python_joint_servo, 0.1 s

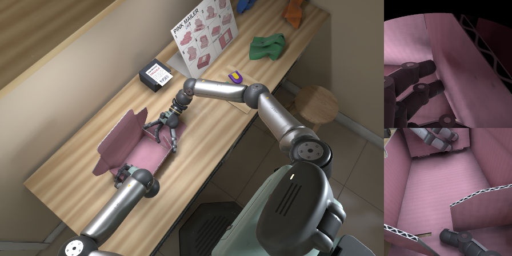R joints 61 34 -80 60 -52 47 114, 581 -78 852, -10 91 -40, 99 8 -7, 126, tips 0 -96 132, 23 89 140, 0 101 131, -23 -4 140. L joints 85 28 -112 111 -67 -57 87, 580 130 868, 69 9 -72, -12 99 0, 25, tips 0 32 147, 23 -22 148, 0 -11 147, -23 21 107. Torso joints 745. Base. Camera 214 185 1999, 23 -33 -91, -75 -66 5
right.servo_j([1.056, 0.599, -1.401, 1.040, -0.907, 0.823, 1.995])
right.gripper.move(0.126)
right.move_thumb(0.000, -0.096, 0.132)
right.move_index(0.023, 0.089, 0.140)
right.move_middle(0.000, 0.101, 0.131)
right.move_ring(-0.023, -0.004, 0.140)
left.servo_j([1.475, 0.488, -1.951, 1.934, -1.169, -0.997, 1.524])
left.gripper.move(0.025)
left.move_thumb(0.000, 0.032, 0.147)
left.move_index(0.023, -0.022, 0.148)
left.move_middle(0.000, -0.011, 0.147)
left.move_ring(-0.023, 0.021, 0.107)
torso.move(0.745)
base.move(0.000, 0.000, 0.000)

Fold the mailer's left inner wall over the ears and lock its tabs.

right.servo_j([1.053, 0.592, -1.408, 1.027, -0.905, 0.824, 1.991])
right.move_index(0.023, 0.088, 0.141)
right.move_ring(-0.023, 0.004, 0.144)
left.servo_j([1.474, 0.508, -1.959, 1.948, -1.156, -0.997, 1.514])
left.gripper.move(0.010)
left.move_thumb(0.000, 0.030, 0.147)
left.move_index(0.023, -0.019, 0.148)
left.move_middle(0.000, 0.007, 0.139)
left.move_ring(-0.023, 0.012, 0.121)
torso.move(0.744)
